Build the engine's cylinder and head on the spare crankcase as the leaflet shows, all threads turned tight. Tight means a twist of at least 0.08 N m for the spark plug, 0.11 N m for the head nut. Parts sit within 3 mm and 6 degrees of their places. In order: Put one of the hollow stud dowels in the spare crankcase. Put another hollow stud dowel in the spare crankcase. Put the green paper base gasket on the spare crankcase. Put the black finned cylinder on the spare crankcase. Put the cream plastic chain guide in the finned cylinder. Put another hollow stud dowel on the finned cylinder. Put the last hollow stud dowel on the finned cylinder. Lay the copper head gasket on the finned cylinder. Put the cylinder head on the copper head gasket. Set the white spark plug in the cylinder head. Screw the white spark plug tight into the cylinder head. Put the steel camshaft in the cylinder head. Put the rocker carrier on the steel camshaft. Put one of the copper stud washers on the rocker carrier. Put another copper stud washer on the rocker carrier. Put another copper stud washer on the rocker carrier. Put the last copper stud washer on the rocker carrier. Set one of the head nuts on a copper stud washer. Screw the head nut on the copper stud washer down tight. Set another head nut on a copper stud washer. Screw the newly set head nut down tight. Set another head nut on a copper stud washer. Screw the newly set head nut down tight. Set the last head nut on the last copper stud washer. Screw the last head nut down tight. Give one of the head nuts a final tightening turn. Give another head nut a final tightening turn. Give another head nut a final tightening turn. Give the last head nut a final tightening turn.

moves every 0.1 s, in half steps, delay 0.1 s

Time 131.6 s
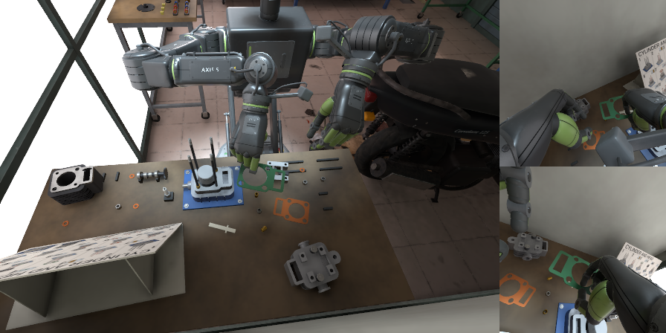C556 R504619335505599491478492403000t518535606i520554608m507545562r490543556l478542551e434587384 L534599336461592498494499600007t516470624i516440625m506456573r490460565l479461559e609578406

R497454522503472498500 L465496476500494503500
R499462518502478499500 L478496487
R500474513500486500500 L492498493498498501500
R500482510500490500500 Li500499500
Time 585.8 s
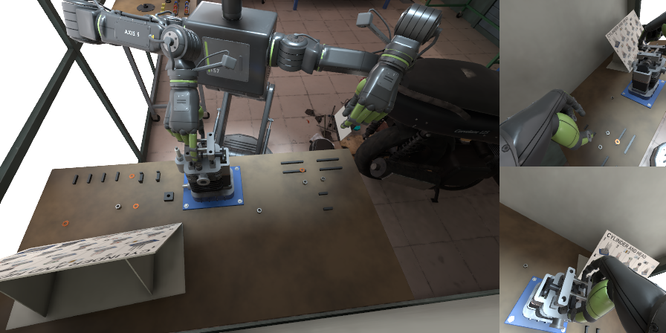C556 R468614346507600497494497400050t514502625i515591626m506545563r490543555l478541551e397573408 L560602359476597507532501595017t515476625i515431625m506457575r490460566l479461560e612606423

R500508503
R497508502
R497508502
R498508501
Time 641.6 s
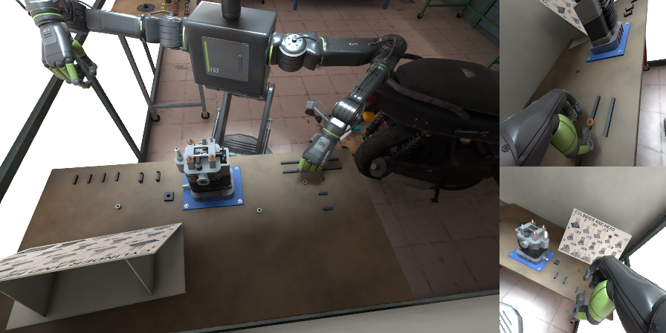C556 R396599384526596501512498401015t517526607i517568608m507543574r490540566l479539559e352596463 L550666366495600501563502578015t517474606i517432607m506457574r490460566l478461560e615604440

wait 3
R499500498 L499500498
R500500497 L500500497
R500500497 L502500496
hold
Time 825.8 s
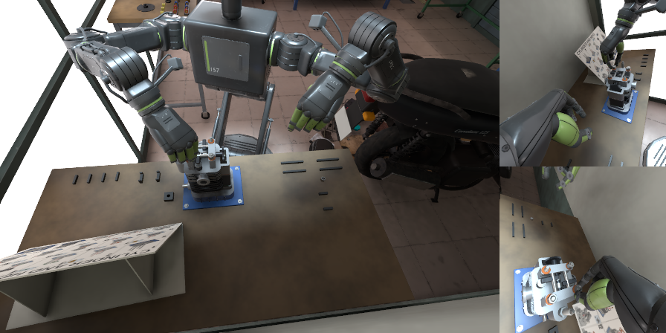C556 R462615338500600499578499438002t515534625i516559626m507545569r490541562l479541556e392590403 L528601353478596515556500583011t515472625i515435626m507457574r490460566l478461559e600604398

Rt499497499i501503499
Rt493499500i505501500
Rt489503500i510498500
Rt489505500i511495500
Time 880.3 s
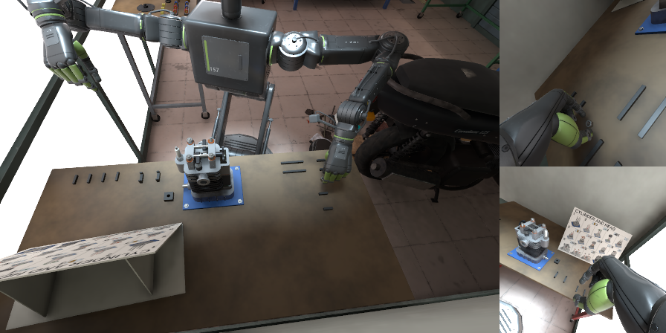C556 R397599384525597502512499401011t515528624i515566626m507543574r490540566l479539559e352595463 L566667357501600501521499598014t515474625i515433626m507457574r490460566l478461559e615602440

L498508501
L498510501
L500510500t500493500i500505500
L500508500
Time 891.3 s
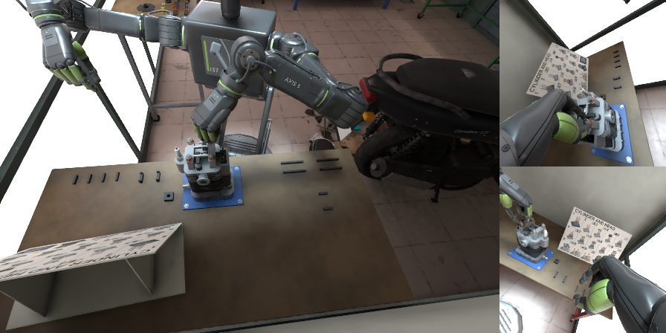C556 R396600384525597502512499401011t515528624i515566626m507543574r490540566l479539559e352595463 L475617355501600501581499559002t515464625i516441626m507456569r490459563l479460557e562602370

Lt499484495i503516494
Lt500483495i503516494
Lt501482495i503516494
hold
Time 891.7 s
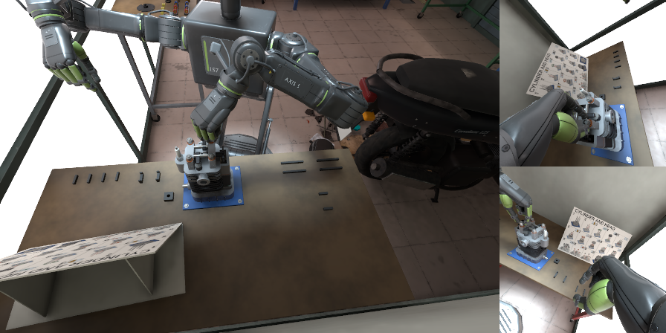C556 R396600384525597502512499401011t515528624i515566626m507543574r490540566l479539559e352595463 L475617355501600501581499559000t511464625i519441626m507455569r490459563l479460557e562602370

Lt503483496i501516495
Li500516495
Lt495499500i504502500
Lt494501499i504499499
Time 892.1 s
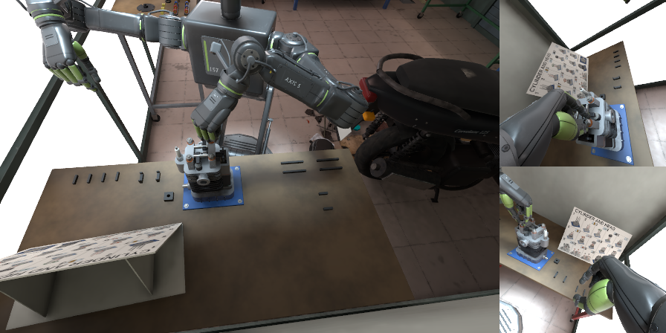C556 R396599384525597502512499401011t515528624i515566626m507543574r490540566l479539559e352595463 L475617355501600501581499559000t508461625i524444626m507455569r490459563l479460557e563602370

Lt496503499i502497499
Lt502506500i498495500
Lt508507500i492494500
Lt512506500i489495500
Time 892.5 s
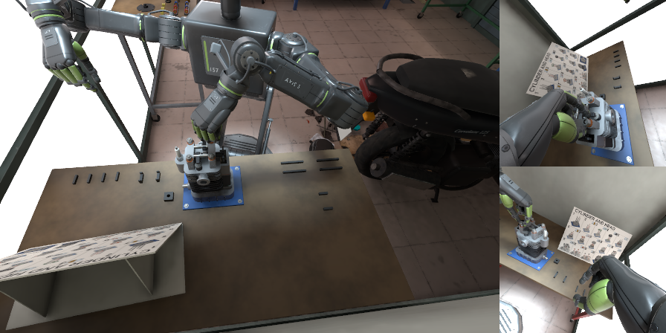C556 R396600384525597502512499401011t515528624i515566626m507543574r490540566l479539559e352595463 L475617354501600501581499559003t505465624i525440626m507455569r490459563l479460557e562602370

Lt510502500i492499500
Lt506495499i497506499
Lt502487497i501513497
Lt501483496i502517496
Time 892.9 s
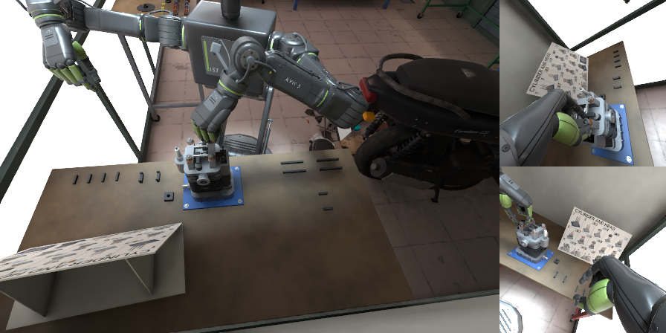C556 R396600384525597502512499401011t515528624i515566626m507543574r490540566l479539559e352595463 L475617354501600501581499559004t516466624i516439626m507455569r490459563l479460557e563602370

Lt497485496i502516495
hold
Lt497485495i503516494
Lt499484495i504516494
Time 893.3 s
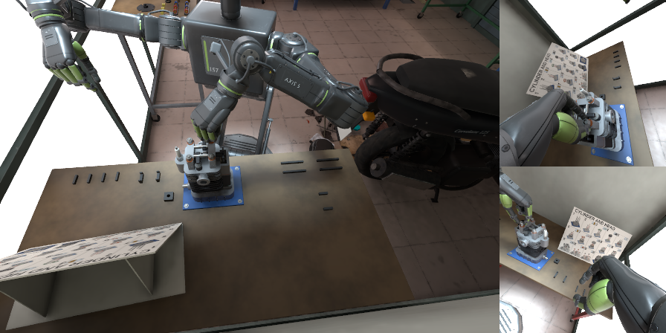C556 R396600384525597502512499401011t515528624i515566626m507543574r490540566l479539559e352595463 L475617355501600501581499559002t514464624i516441626m507455569r490459563l479460557e562602370

hold
Lt501483496
Lt502483496i502516495
Lt503483496
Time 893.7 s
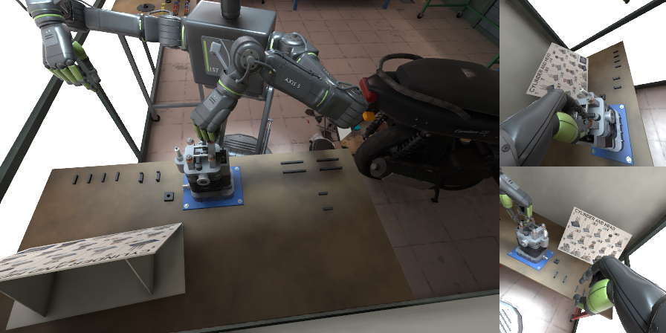C556 R396600384525597502512499401011t515528624i515566626m507543574r490540566l479539559e352595463 L475617355501600501581499559000t510463625i520442626m507455569r490459563l479460557e562602370

Li500516495
Lt497499500i502502500
Lt495501500i504499499
Lt495502500
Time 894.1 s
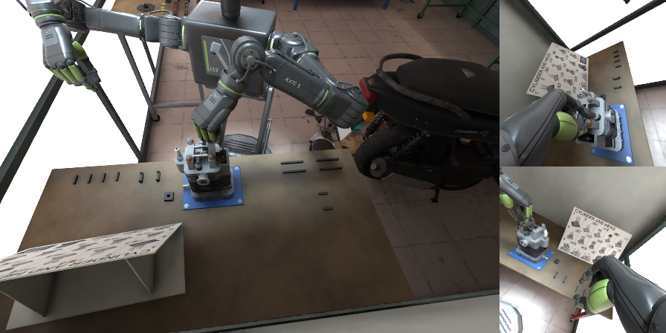C556 R396600384525597502512499401011t515528624i515566626m507543574r490540566l479539559e352595463 L475617355501600501581499559000t507462625i525443627m507455569r490459563l479460557e563602370

Lt500504500i500496499
Lt506506500i494494500
Lt511506500i490494501
Lt511504500i490496501
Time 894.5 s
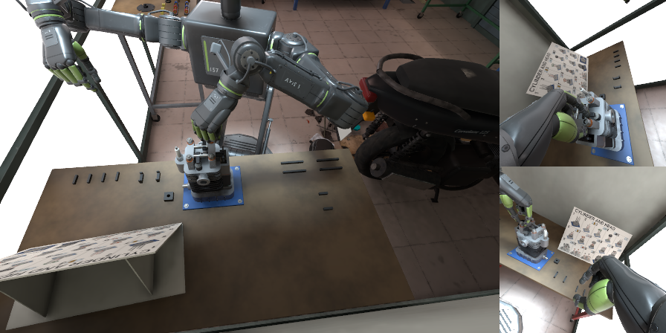C556 R396600384525597502512499401011t515528624i515566626m507543574r490540566l479539559e352595463 L475617354501600501581499559004t508466625i523439625m507455569r490459563l479460557e563602370

Lt507498499i494503499
Lt503490497i499511497
Lt501484496i502517496
Lt498485496i503517496
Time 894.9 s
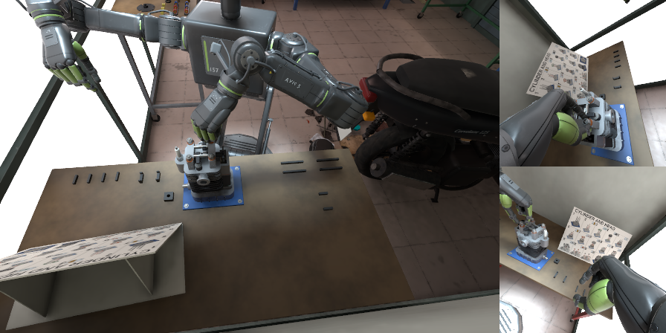C556 R396600384525597502512499401011t515528624i515566626m507543574r490540566l479539559e352595463 L475617354501600501581499559003t516465624i516440625m507455569r490459563l479460557e563602370

hold
Lt498485495i503516494
hold
Lt500484496i502516494
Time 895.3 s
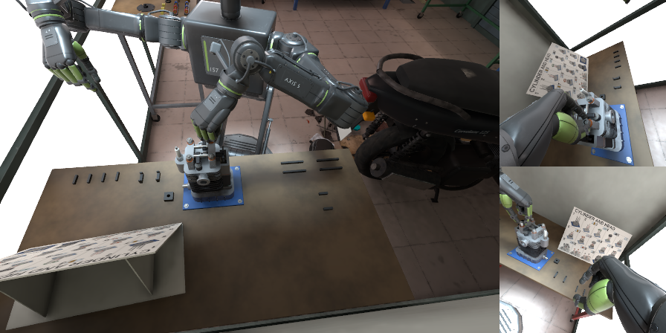C556 R396600384525597502512499401011t515528624i515566626m507543574r490540566l479539559e352595463 L475617355501600501581499559001t512464624i518441626m507455569r490459563l479460557e562602370

Lt501483496i502516494
hold
Lt503483496i502516495
Lt504483496
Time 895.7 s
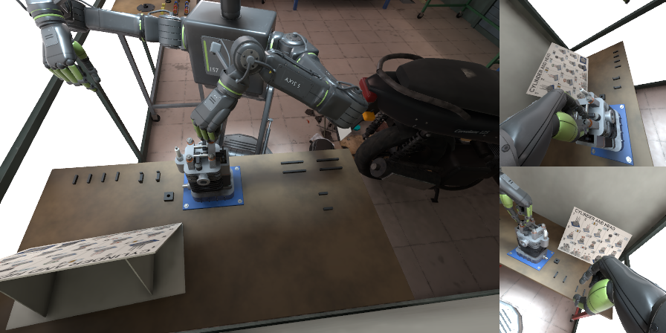C556 R396599384525597502512499401011t515528624i515566626m507543574r490540566l479539559e352595463 L475617355501600501581499559000t509462625i521442626m507455569r490459563l479460557e562602370

Lt497498500i502503500
Lt496501500i503500500
Lt496502500i504499499
Lt498503500i502498499
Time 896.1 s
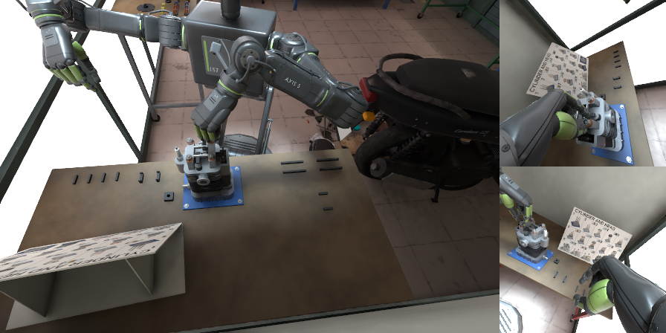C556 R396600384525597502512499401011t515528624i515566626m507543574r490540566l479539559e352595463 L475617355501600501581499559000t505462625i526443627m507455569r490459563l479460557e562602370

Lt503505500i496495500
Lt509506500i491494500
Lt512505500i489495500
Lt509501499i492500499
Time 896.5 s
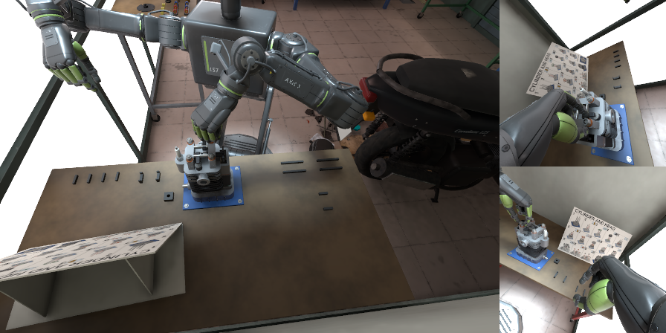C556 R396600384525597502512499401011t515528624i515566626m507543574r490540566l479539559e352595463 L475617354501600501581499559005t510467625i521438626m507455569r490459563l479460557e563602370

Lt505494498i497507498
Lt502486497i501514497
Lt501484496i503517496
Lt498485496
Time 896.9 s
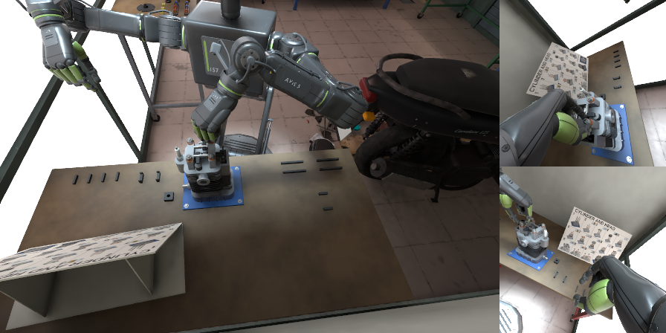C556 R396600384525597502512499401011t515528624i515566626m507543574r490540566l479539559e352595463 L475617354501600501581499559002t516465624i516440625m507455569r490459563l479460557e563602370

Lt497485496i503516495
Lt498485495i503516494
Lt499484495i503516494
Lt501483495i503516494
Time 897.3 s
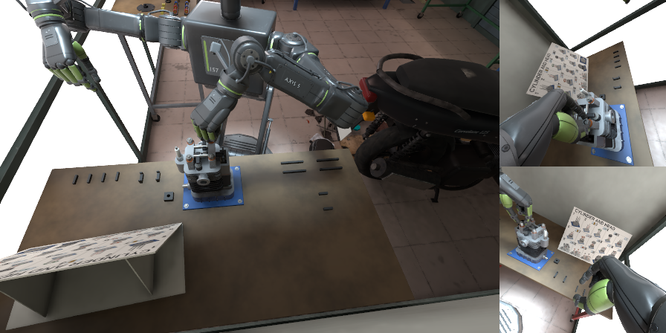C556 R396600384525597502512499401011t515528624i515566626m507543574r490540566l479539559e352595463 L475617355501600501581499559001t512464625i518441626m507455569r490459563l479460557e562602370

Li502516494
Lt503483496
Lt504483496i500516494
hold
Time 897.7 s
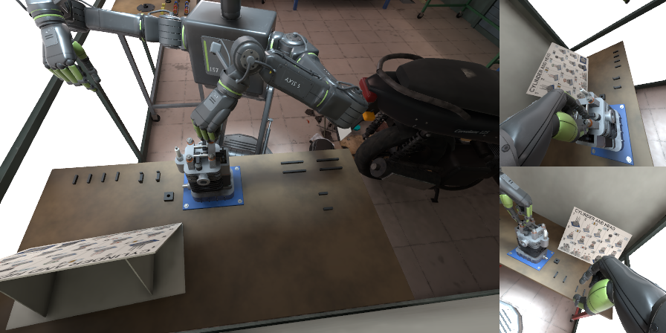C556 R396600384525597502512499401011t515528624i515566626m507543574r490540566l479539559e352595463 L475617355501600501581499559000t509462625i522442626m507455569r490459563l479460557e562602370

L503500500t497499500i503501500
Lt495502500i503498500
Lt497503500
Lt501505500i499496500
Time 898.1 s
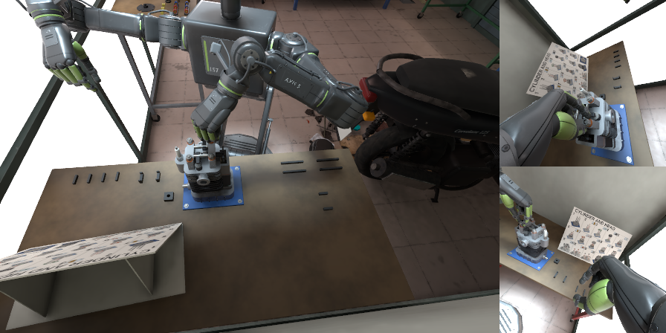C556 R396600384525597502512499401011t515528624i515566626m507543574r490540566l479539559e352595463 L475617354501600501581499559000t504462625i526443626m507455569r490459563l479460557e562602370

Lt507506500i494494500
Lt511506500i489495500
Lt511503500i491498500
Lt506497499i495504499
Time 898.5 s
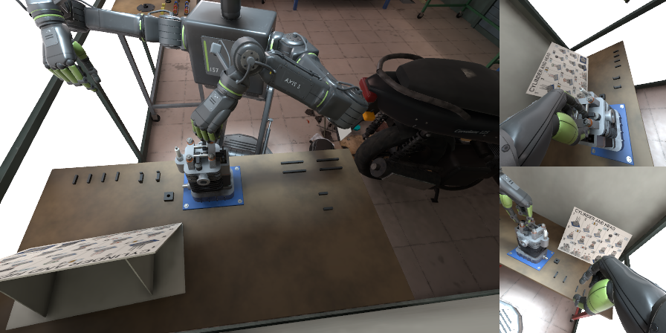C556 R396600384525597502512499401011t515528624i515566626m507543574r490540566l479539559e352595463 L475617354501600501581499559007t512468625i518437626m507455569r490459563l479460557e563602370

Lt503489497i500512497
Lt501483496i502516496
Lt498485496i503516496
hold
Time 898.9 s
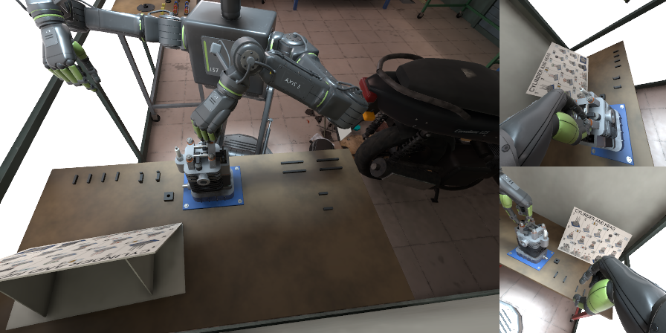C556 R396600384525597502512499401011t515528624i515566626m507543574r490540566l479539559e352595463 L475617354501600501581499559002t516465624i516441626m507455569r490459563l479460557e563602370

Lt498485495i503516494
hold
Lt500484495i503516494
Lt501483495
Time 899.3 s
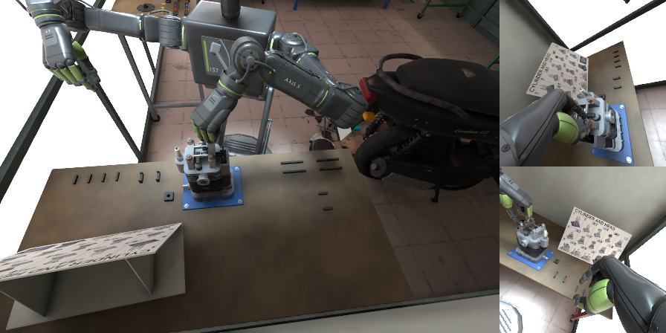C556 R396600384525597502512499401011t515528624i515566626m507543574r490540566l479539559e352595463 L475617355501600501581499559001t513464624i518441626m507455569r490459563l479460557e562602370

Lt501482496
Li500516494
hold
Lt497498500i503503500
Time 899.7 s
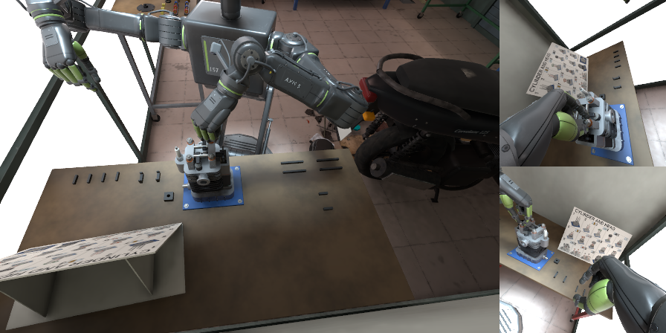C556 R396599384525597502512499401011t515528624i515566626m507543574r490540566l479539559e352595463 L475617355501600501581499559000t508462625i522443626m507455569r490459563l479460557e563602370

Lt495501500i504500500
Lt495502500i504499500
Lt499503500i501497500
Lt505506500i496495500
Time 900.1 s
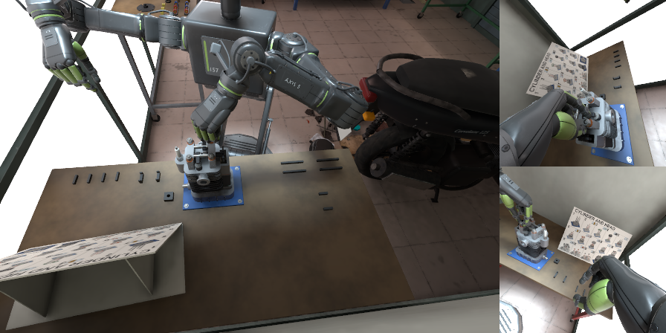C556 R396600384525597502512499401011t515528624i515566626m507543574r490540566l479539559e352595463 L475617354501600501581499559000t503463625i527443626m507455569r490459563l479460557e562602370

Lt510506500i490494500
Lt511505500i489496500
Lt508500499i493501499
Lt504492498i498509498
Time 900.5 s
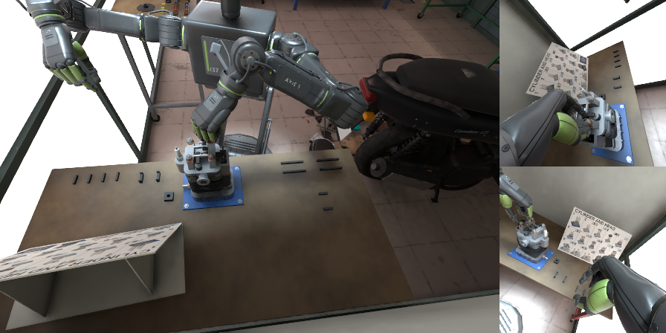C556 R396600384525597502512499401011t515528624i515566626m507543574r490540566l479539559e352595463 L475617354501600501581499559008t514469625i517436626m507455569r490459563l479460557e563602370

Lt502485496i502516496
Lt501483496i503516496
Lt498485496i503516495
hold
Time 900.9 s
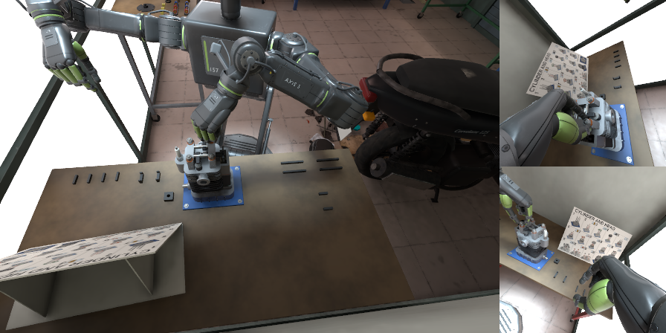C556 R396600384525597502512499401011t515528624i515566626m507543574r490540566l479539559e352595463 L475617354501600501581499559002t516465624i516441626m507455569r490459563l479460557e563602370

Lt498485495
Lt500484495i503516494
Lt500483495
Lt501483496
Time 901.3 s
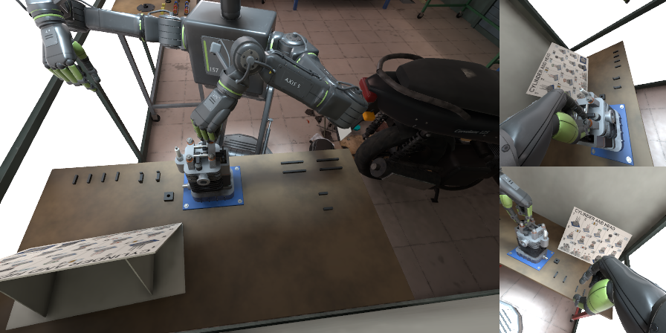C556 R396600384525597502512499401011t515528624i515566626m507543574r490540566l479539559e352595463 L475617355501600501581499559001t512464624i518441626m507455569r490459563l479460557e562602370

Lt502483496i501516495
Lt504483496i501516495
hold
Lt496499499i504501499
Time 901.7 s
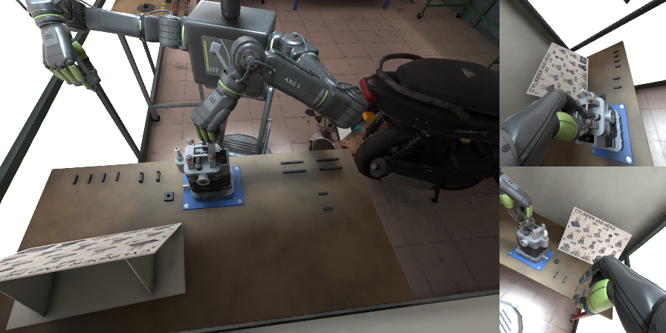C556 R396600384525597502512499401011t515528624i515566626m507543574r490540566l479539559e352595463 L475617355501600501581499559000t508462625i523443626m507455569r490459563l479460557e562602370

Lt495502500i505499500
Lt496503500i503498500
Lt501505500i498496500
Lt508506500i492494500
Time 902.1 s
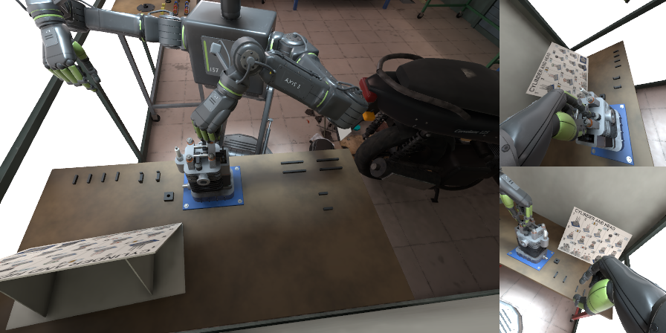C556 R396600384525597502512499401011t515528624i515566626m507543574r490540566l479539559e352595463 L475617354501600501581499559000t504463625i527442626m507455569r490459563l479460557e563602370

L502498503t512505500i489495500
Lt510502500i491498500
Lt505495499i496505499
Lt502487497i501513497
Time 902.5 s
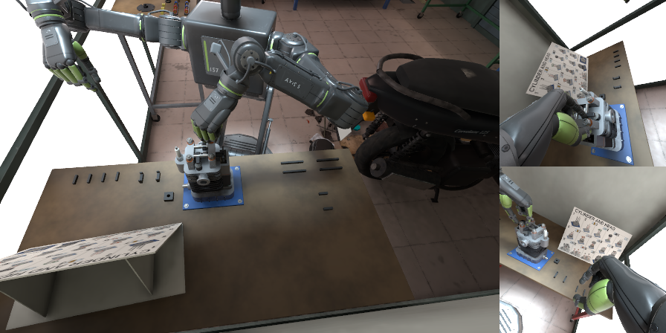C556 R396600384525597502512499401011t515528624i515566626m507543574r490540566l479539559e352595463 L475617355501600501581499559007t515468625i516437626m507455569r490459563l479460557e563602370

Lt501483495i503517495
Lt498485496i503516495
Li502516495
Lt498485495i502516494
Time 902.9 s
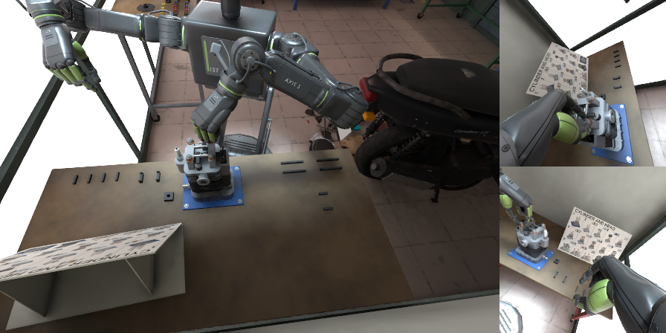C556 R396600384525597502512499401011t515528624i515566626m507543574r490540566l479539559e352595463 L475617355501600501581499559002t515464624i517440626m507455569r490459563l479460557e563602370

Li503516494
Lt500483495
hold
Lt502483496i502516495
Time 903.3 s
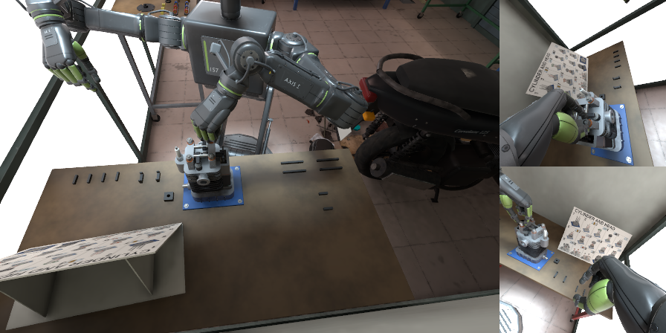C556 R396600384525597502512499401011t515528624i515566626m507543574r490540566l479539559e352595463 L475617355501600501581499559000t511464624i519441626m507455569r490459563l479460557e562602370

Lt503483496
Lt504483496i501516495
Lt497498500i503502500
Lt495501500i504499500
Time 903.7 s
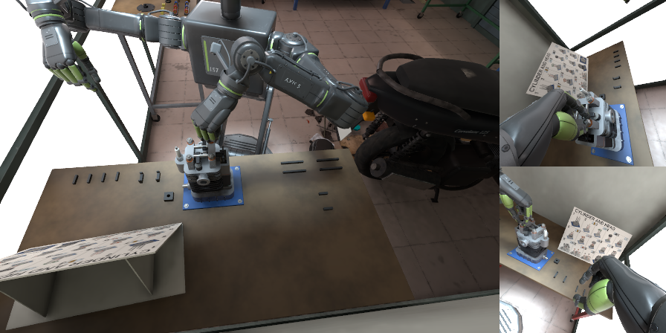C556 R396600384525597502512499401011t515528624i515566626m507543574r490540566l479539559e352595463 L475617355501600501581499559000t508461625i524444626m507455569r490459563l479460557e563602370

Lt495502499i503498499
Lt500504500i500497499
Lt506506500i495494500
Lt511506500i490494500
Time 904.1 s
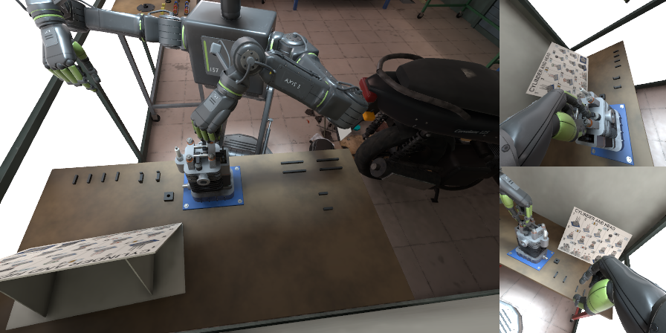C556 R396600384525597502512499401011t515528624i515566626m507543574r490540566l479539559e352595463 L475617354501600501581499559001t504464624i526441625m507455569r490459563l479460557e563602370

Lt511504500i490496500
Lt507499499i494503499
Lt504490498i499511498
Lt502484496i502516496
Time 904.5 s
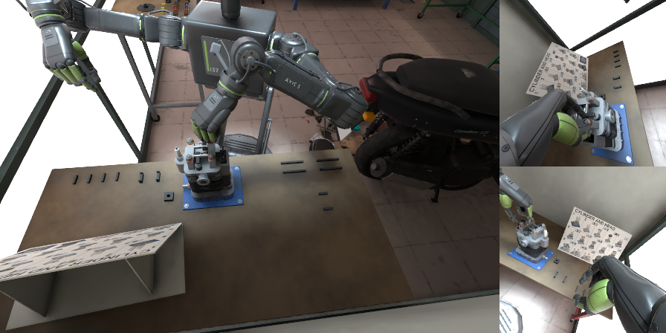C556 R396600384525597502512499401011t515528624i515566626m507543574r490540566l479539559e352595463 L475617355501600501581499559006t516467624i516438625m507455569r490459563l479460557e563602370

Lt498485496i503517495
hold
Lt497485496
hold
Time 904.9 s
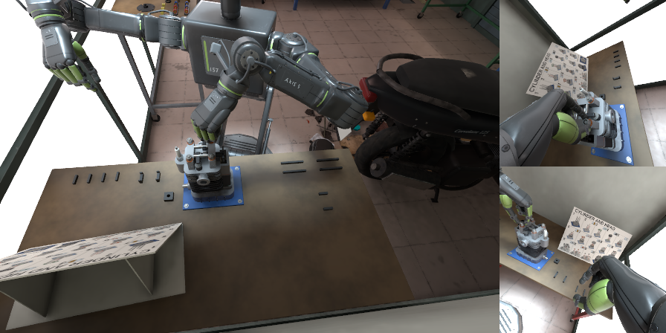C556 R396600384525597502512499401011t515528624i515566626m507543574r490540566l479539559e352595463 L475617355501600501581499559001t514464624i517441626m507455569r490459563l479460557e563602370

Lt500484495i502516494
Lt501483495i503516494
Li503516495
Lt503483496i502516495
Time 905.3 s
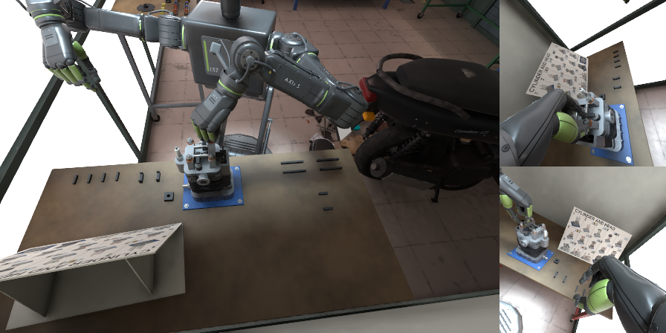C556 R396599384525597502512499401011t515528624i515566626m507543574r490540566l479539559e352595463 L475617355501600501581499559000t510463624i520442626m507455569r490459563l479460557e562602370

Li500516495
Lt497498500i502503499
Lt496500500i503500500
Lt495502500i504498500
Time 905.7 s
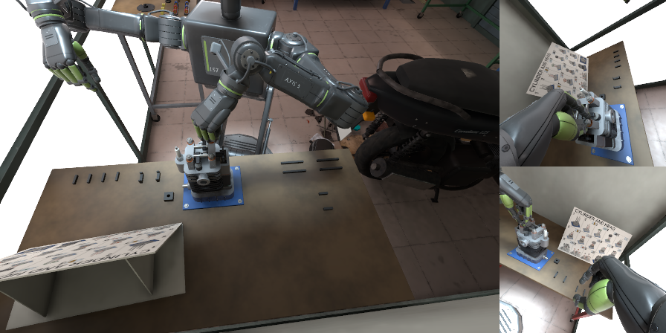C556 R396600384525597502512499401011t515528624i515566626m507543574r490540566l479539559e352595463 L475617355501600501581499559000t506462625i525443626m507455569r490459563l479460557e563602370

Lt498503500i501497500
Lt504505500i497495500
Lt509506500i491494500
Lt512505500i489496500
